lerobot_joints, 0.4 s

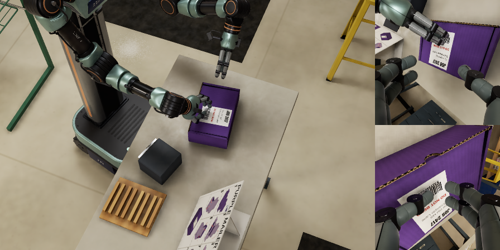R joints 22 -8 77 29 -88 -94, 568 -38 92, 14 61 -78, -18 79 58, 15, tips 0 -14 143, 12 18 146, -12 18 147. L joints 27 -5 94 34 -105 -47, 565 68 220, 16 -61 -78, -40 68 -61, 56, tips 0 37 146, 12 -36 146, -12 -36 147. Torso joints 809. Base. Camera 1200 -893 1767, -33 39 -86, 80 60 -3
{"right_j1.pos": 22.2, "right_j2.pos": -8.0, "right_j3.pos": 76.8, "right_j4.pos": 29.4, "right_j5.pos": -88.2, "right_j6.pos": -93.6, "right_grip.pos": 12, "right_thumb_x.pos": 0.0, "right_thumb_y.pos": -13.9, "right_thumb_z.pos": 143.4, "right_index_x.pos": 11.5, "right_index_y.pos": 17.9, "right_index_z.pos": 146.2, "right_middle_x.pos": -11.5, "right_middle_y.pos": 17.9, "right_middle_z.pos": 146.5, "left_j1.pos": 26.7, "left_j2.pos": -4.8, "left_j3.pos": 94.1, "left_j4.pos": 34.2, "left_j5.pos": -105.5, "left_j6.pos": -47.4, "left_grip.pos": 45, "left_thumb_x.pos": 0.0, "left_thumb_y.pos": 37.4, "left_thumb_z.pos": 145.9, "left_index_x.pos": 11.5, "left_index_y.pos": -36.1, "left_index_z.pos": 146.5, "left_middle_x.pos": -11.5, "left_middle_y.pos": -35.6, "left_middle_z.pos": 146.6, "t1.pos": 809.1, "forward.pos": 0.0, "left.pos": 0.0, "turn_left.pos": 0.0}

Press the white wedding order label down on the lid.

{"right_j1.pos": 22.8, "right_j2.pos": -7.3, "right_j3.pos": 79.5, "right_j4.pos": 30.2, "right_j5.pos": -91.3, "right_j6.pos": -91.9, "right_grip.pos": 66, "right_thumb_x.pos": 0.0, "right_thumb_y.pos": -63.8, "right_thumb_z.pos": 142.5, "right_index_x.pos": 11.5, "right_index_y.pos": 43.4, "right_index_z.pos": 146.2, "right_middle_x.pos": -11.5, "right_middle_y.pos": 43.4, "right_middle_z.pos": 146.5, "left_j1.pos": 26.9, "left_j2.pos": -4.9, "left_j3.pos": 94.0, "left_j4.pos": 34.0, "left_j5.pos": -105.5, "left_j6.pos": -47.4, "left_grip.pos": 72, "left_thumb_x.pos": 0.0, "left_thumb_y.pos": 54.9, "left_thumb_z.pos": 146.0, "left_index_x.pos": 11.5, "left_index_y.pos": -54.5, "left_index_z.pos": 146.5, "left_middle_x.pos": -11.5, "left_middle_y.pos": -54.4, "left_middle_z.pos": 146.7, "t1.pos": 808.7, "forward.pos": 0.2, "left.pos": 0.0, "turn_left.pos": 0.0}
